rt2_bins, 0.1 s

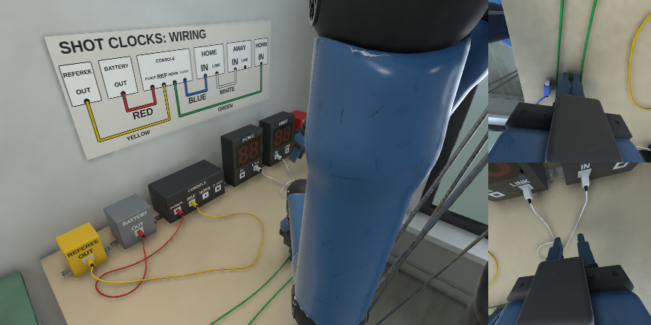R 547 -379 111, 37 0 -93, 0 -100 0, 31. L 288 -33 16, 0 -1 -100, 100 -3 0, 7. Base. Camera -6 448 640, 63 -61 -49, -71 -71 -3

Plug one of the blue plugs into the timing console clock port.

0 128 128 128 128 128 128 171 128 126 133 128 128 128 255 128 128 128
